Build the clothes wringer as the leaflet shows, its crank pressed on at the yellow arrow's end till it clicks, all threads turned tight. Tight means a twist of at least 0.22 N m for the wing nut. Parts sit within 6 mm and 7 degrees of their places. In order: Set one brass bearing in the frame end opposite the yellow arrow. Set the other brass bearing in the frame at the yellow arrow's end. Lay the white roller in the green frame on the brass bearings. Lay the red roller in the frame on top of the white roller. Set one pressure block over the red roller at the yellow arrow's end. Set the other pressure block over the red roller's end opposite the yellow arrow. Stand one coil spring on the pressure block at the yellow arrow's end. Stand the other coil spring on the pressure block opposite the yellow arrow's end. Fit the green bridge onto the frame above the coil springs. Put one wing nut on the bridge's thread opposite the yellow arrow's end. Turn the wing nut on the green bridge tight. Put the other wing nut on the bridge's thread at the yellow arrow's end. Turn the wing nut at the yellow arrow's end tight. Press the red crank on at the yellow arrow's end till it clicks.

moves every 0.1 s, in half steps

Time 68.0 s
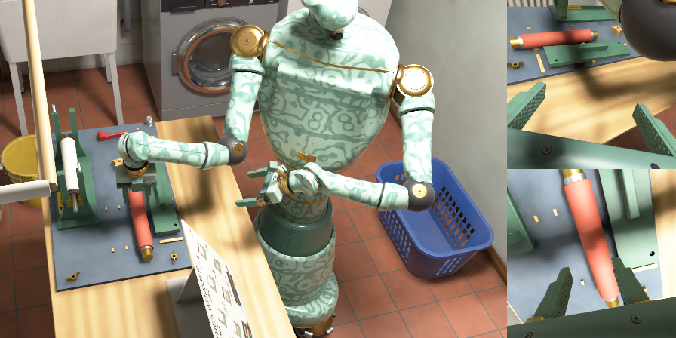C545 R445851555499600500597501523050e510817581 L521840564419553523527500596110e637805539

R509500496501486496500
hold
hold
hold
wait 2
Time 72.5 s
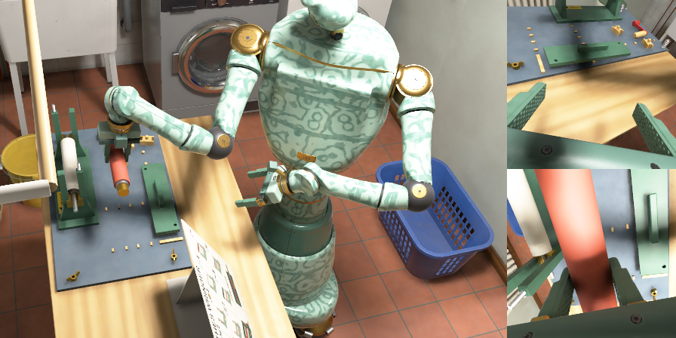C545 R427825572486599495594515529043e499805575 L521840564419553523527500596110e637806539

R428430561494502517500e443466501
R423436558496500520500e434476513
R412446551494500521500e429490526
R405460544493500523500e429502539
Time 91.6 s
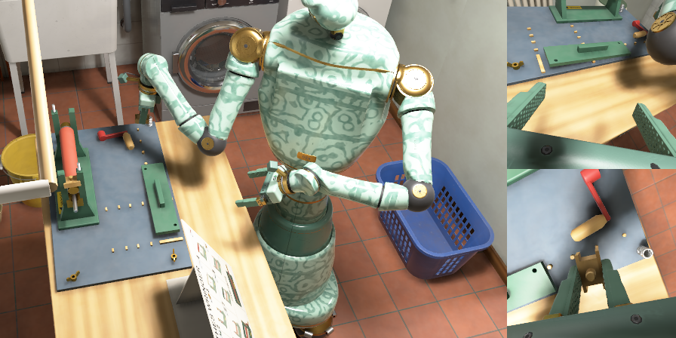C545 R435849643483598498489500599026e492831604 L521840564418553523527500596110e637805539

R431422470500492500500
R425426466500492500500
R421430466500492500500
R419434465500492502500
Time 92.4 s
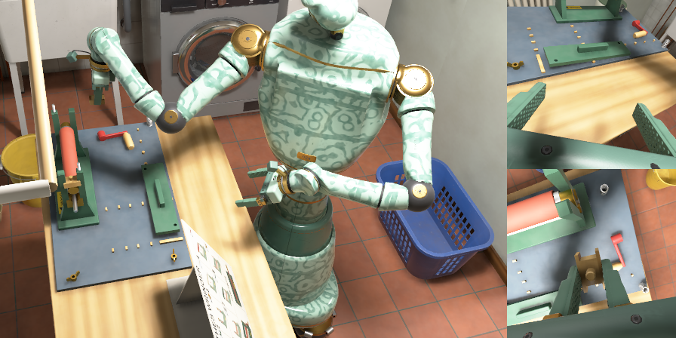C545 R402821628484599497477500597026e464804598 L521840564418553523527500596110e637805539

R408462459500492502500
R410470459499494504500
R424482464497494504500
R444492472
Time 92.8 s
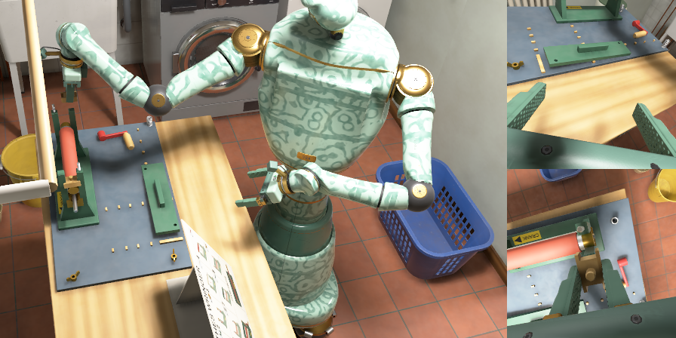C545 R384814621485599497472499596026e454795606 L521840564419553523527500596110e637805539

R470498486
R489500494
hold
hold
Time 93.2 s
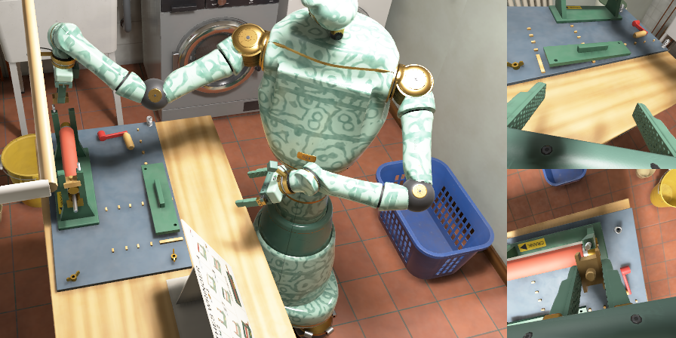C545 R380814619483599495472500596026e452794609 L521840564419553523527500596110e637805539

hold
hold
hold
R502516500500498498500
R504532503501496496500
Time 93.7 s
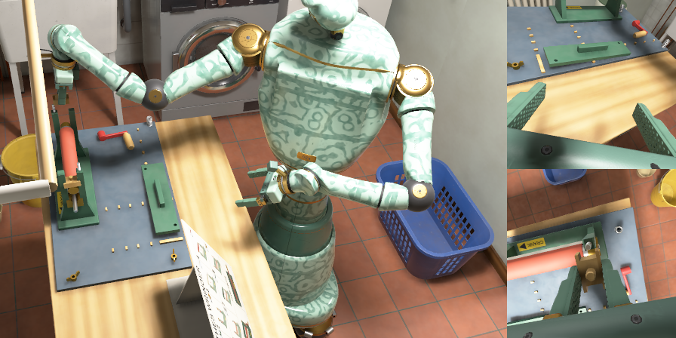C545 R380817619484599495471500596026e452795609 L521840564419553523527500596110e637805539

R502538502499496496500
R502532502
R502526500500500498500
R502524500
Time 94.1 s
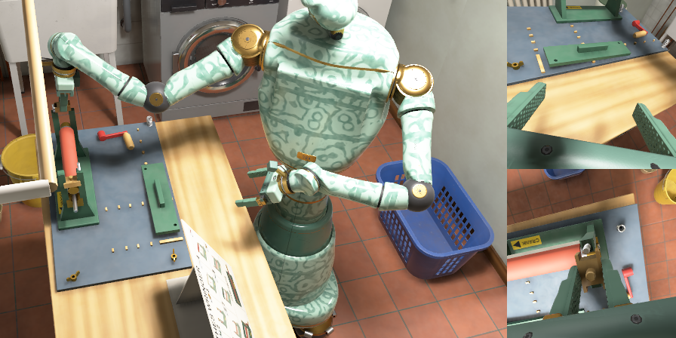C545 R381823619487599495470501595026e453799611 L521840564419553523527500596110e637805539

R500524500
R500528500
R502540502
R502546502
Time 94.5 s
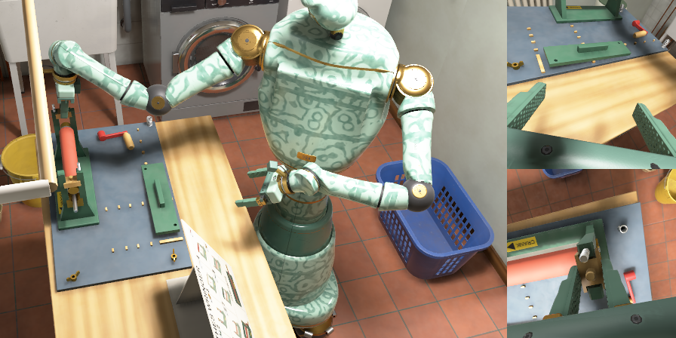C545 R380830619486599495470501595026e454803613 L521840564419553523527500596110e637805539

R502540500
R502530500
R502522500
R502518500
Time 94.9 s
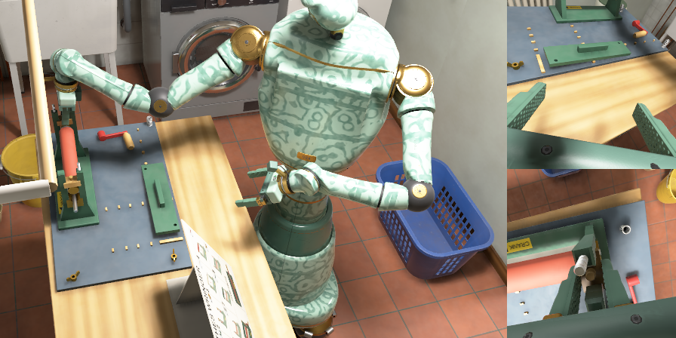C545 R380836619486599495470501595026e456807616 L521840564419553523527500596110e637805539

R502510500
hold
R502500502
hold
R502500502500500500520
hold
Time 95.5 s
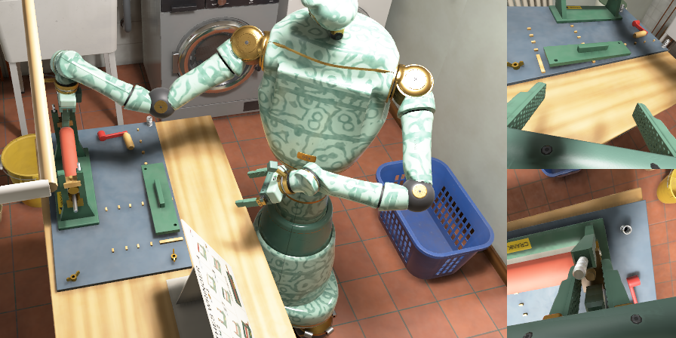C545 R380838619486599495470501595026e456808616 L521840564419553523527500596110e637805539

hold
hold
hold
hold
R504474501
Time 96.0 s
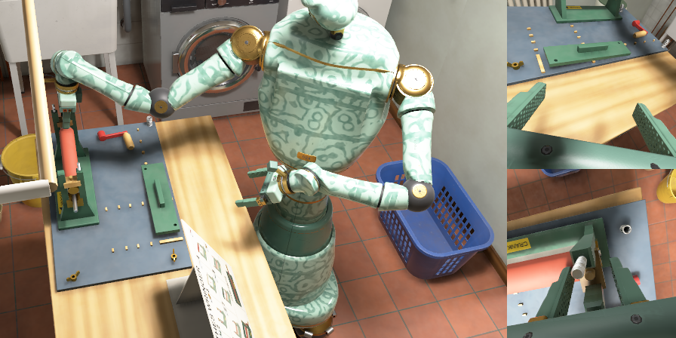C545 R381838619486599495470501595046e456808616 L521840564419553523527500596110e637805539

R508448502
R515424505
R523414509
R540412514500504500500
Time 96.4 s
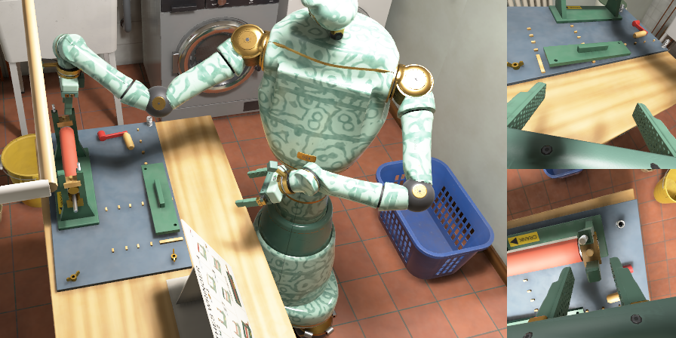C545 R384822620486599495470501595046e455801610 L521840564419553523527500596110e637805539

R559420520500506498496
R577448534500506498500
R584478548500508498500
R582518558500508498500
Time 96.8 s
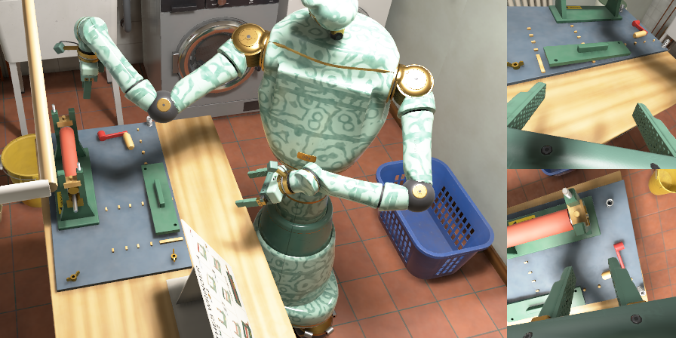C545 R400813628485599495475501597042e459796598 L521840564419553523527500596110e637805539

R575546562501508496500
R568564565503508496500
R562570566502508498500
R558574565502506498500
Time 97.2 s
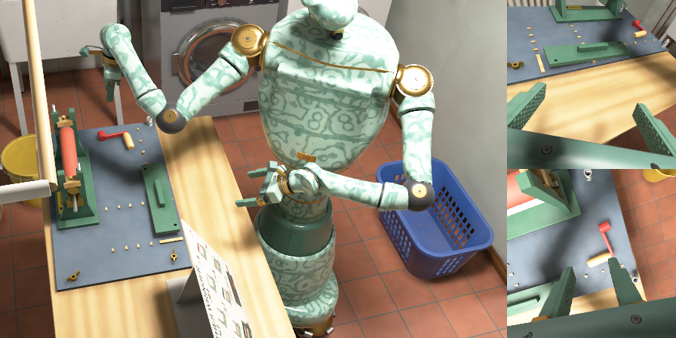C545 R413826641486599497480501598042e465806598 L521840564419553523527500596110e637805539

R557576563502506498500
R555576562500508498500
R553576562500508498500
R553578560500506500500
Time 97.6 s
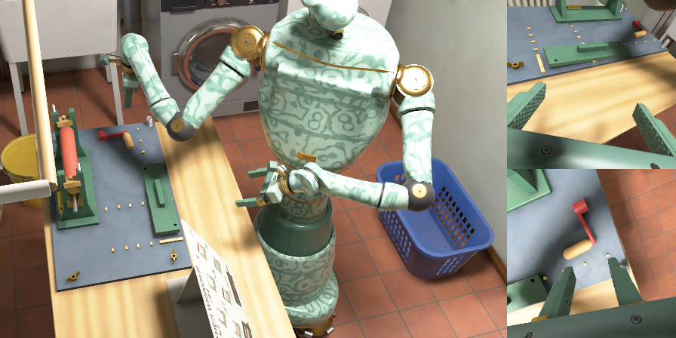C545 R425843653486599497485500599042e472819604 L521840564419553523527500596110e637805539

R553578560502506500500
R553574560502506500500
R550570557500506498500
R541560549500506500500
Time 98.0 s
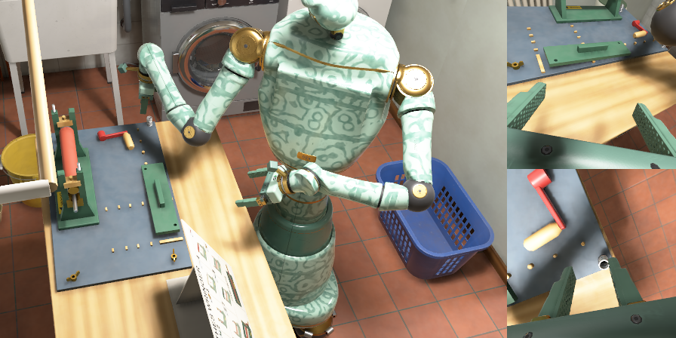C545 R434856664486599498489500599042e483832613 L521840564419553523527500596110e637805539

R531544537
R518522520502502500500
hold
R500500500
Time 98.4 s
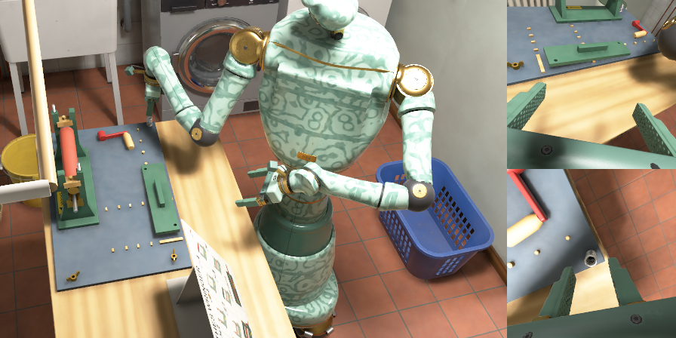C545 R439862669486599499491499600042e489836618 L521840564419553523527500596110e637805539

hold
R500500500
hold
R500500498
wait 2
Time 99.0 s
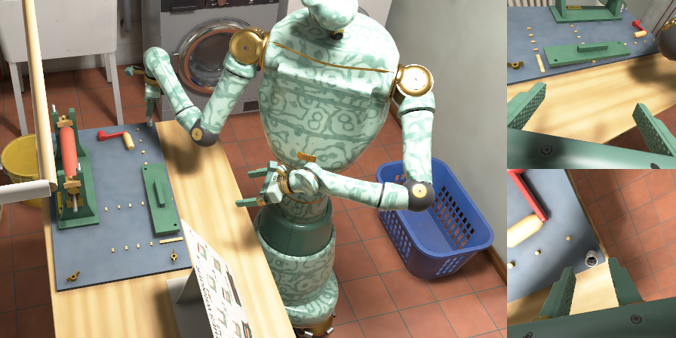C545 R438863668486599499491499600042e489837618 L521840564419553523527500596110e637805539

R500500500
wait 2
R500518500498500500500e522516521
R500538498e545528540
R502548500e555532550
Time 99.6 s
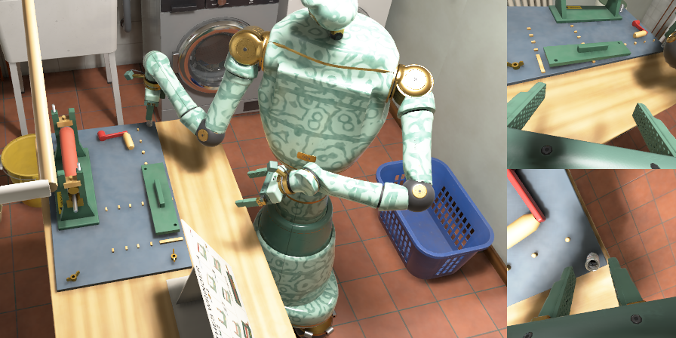C545 R438868668487599499491500600042e494839622 L521840564419553523527500596110e637805539

R502546500e553526550
R500540500e546520546
R500530500e535512538
R502516500e520506522
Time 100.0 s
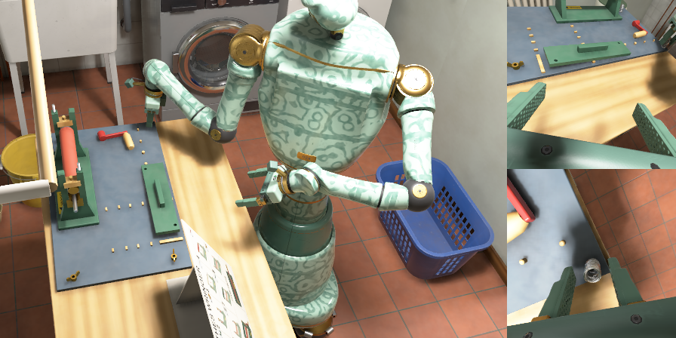C545 R438875668487599499491500600042e503844631 L521840564419553523527500596110e637805539

R502506500
hold
R500500500500500500460
R500500500500500500460
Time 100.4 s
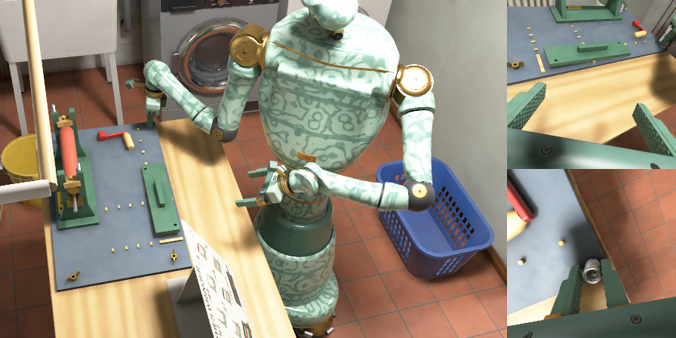C545 R438876668486599499491500600020e504844632 L521840564419553523527500596110e637805539

R500498500500500500475
hold
hold
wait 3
R502474500e490498500
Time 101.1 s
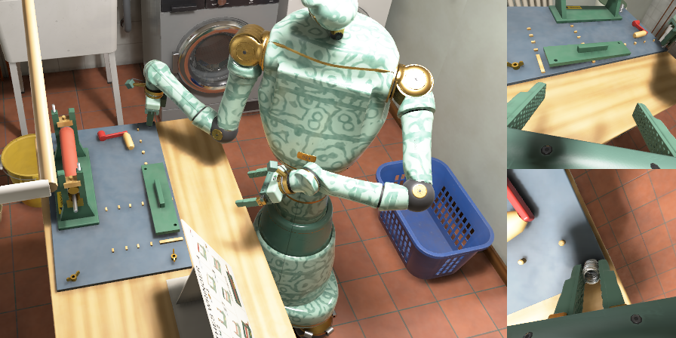C545 R438876668486599499491500600019e504844632 L521840564419553523527500596110e637805539

R500448498e473494490
R493428482e449482459
R487424463500498500500
R478428436500496498500
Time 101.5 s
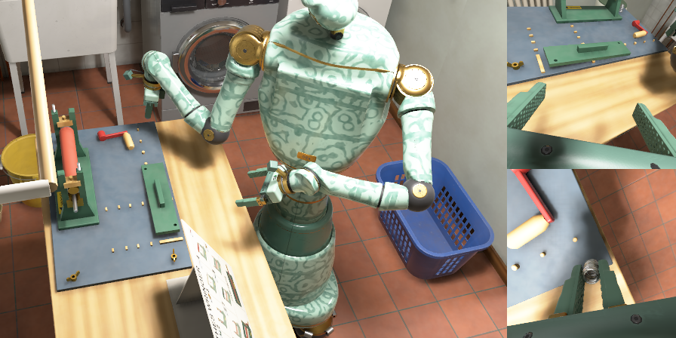C545 R437863664485599498490500600019e496841625 L521840564419553523527500596110e637805539

R472438417500496498500
R468442408500496498500
R466442405498496500500
R467442403498494500500
